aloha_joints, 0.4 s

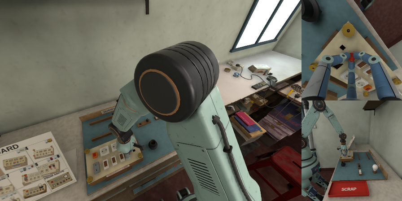R joints -28 23 122 -7 26 -76, 340 199 82, 0 2 -100, -34 94 2, 11, tips 0 -13 146, 11 6 146, -13 7 146. Torso joints 260. Base. Camera 50 180 732, 67 -26 -70, -36 -93 0
[-0.489, 0.409, 2.129, -0.120, 0.458, -1.325, 0.08, 0.000, -0.013, 0.146, 0.011, 0.006, 0.146, -0.013, 0.007, 0.146, 0.260, 0.000, 0.000, 0.000]

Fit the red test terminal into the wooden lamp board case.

[-0.490, 0.400, 2.128, -0.118, 0.467, -1.327, 0.10, 0.000, -0.014, 0.146, 0.012, 0.008, 0.146, -0.014, 0.008, 0.146, 0.260, 0.000, 0.000, 0.000]
